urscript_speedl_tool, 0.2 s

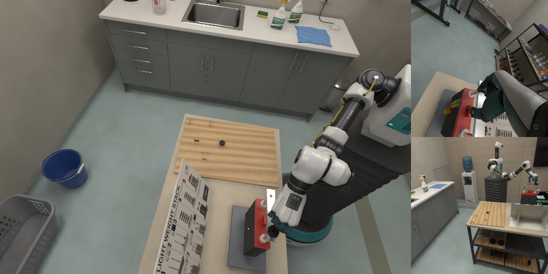R 288 678 192, 0 100 1, -41 1 -91, 27, tips 15 14 124, 16 69 124, 6 44 74, -10 40 66, -21 39 59. Base. Camera 1048, 6 80 60, 100 -7 0

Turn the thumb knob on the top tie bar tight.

speedl(in_tool([0.001, -0.021, 0.002, 0.02, 0.00, 0.01]), a=5)
rq_move(139)
set_thumb([0.000, 0.000, 0.000])
set_index([0.001, 0.018, -0.006])
set_middle([0.000, 0.000, 0.000])
set_ring([0.000, 0.000, 0.000])
set_little([0.000, 0.000, 0.000])
set_base([0.000, 0.000, 0.00])
